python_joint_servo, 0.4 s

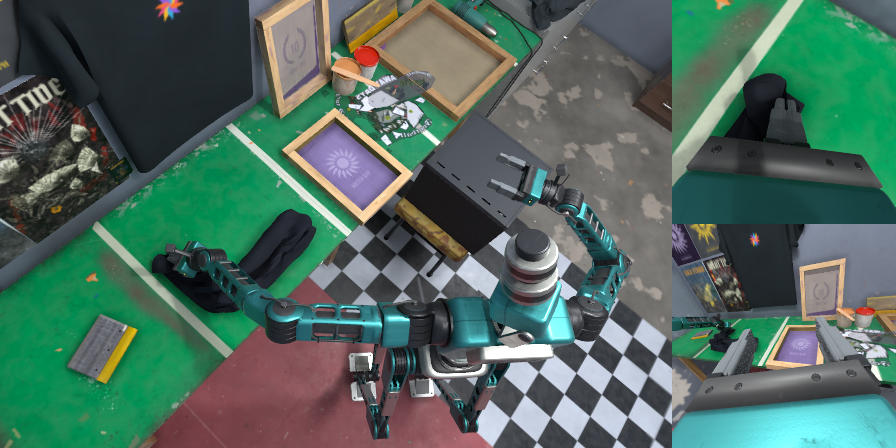R joints 54 50 -35 126 -98 36 3, 448 -56 364, 47 88 -3, 88 -47 0, 84. L joints 40 90 -73 55 -112 28 58, 316 848 32, 27 65 -71, 92 -40 -1, 2. Torso joints 129. Camera -128 555 1319, 39 -15 -91, -5 -99 14
right.servo_j([0.943, 0.867, -0.607, 2.203, -1.710, 0.623, 0.051])
right.gripper.move(0.084)
left.servo_j([0.699, 1.565, -1.279, 0.954, -1.949, 0.497, 1.007])
left.gripper.move(0.002)
torso.move(0.129)

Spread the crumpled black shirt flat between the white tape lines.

right.servo_j([0.943, 0.868, -0.606, 2.204, -1.708, 0.624, 0.051])
left.servo_j([0.746, 1.666, -1.205, 1.081, -1.927, 0.611, 0.948])
left.gripper.move(0.001)
